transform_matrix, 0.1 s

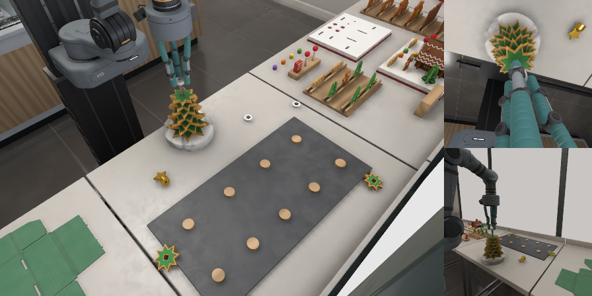R 474 76 219, -1 0 -100, 87 -49 0, 25. Base. Camera 1048 -294 725, -48 42 -77, 69 72 -3
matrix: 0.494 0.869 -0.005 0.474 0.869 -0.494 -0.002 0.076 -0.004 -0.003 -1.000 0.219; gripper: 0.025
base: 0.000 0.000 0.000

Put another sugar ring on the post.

matrix: 0.494 0.869 -0.005 0.474 0.869 -0.494 -0.002 0.076 -0.004 -0.003 -1.000 0.188; gripper: 0.020
